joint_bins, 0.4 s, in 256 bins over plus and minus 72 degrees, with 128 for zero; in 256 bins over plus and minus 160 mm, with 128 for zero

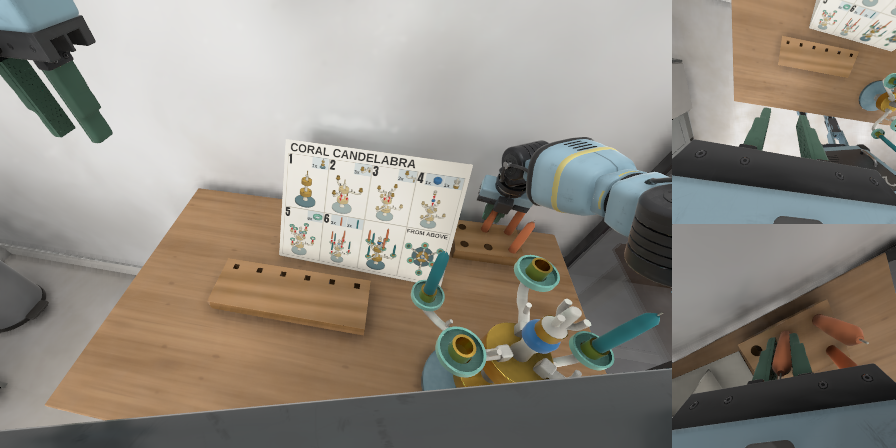R joints 89 34 -103 37 -88 58 -145, 629 -454 87, 17 -11 -98, -48 -88 2, 17. L joints 136 45 -93 100 -65 105 39, 430 235 501, 0 0 -100, -31 -95 0, 37. Torso joints 488. Base. Camera 130 -6 668, 65 -5 -75, -8 -100 0

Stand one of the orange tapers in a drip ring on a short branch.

138 136 125 144 126 133 136 29 128 128 128 128 128 128 128 86 128 128 128 128
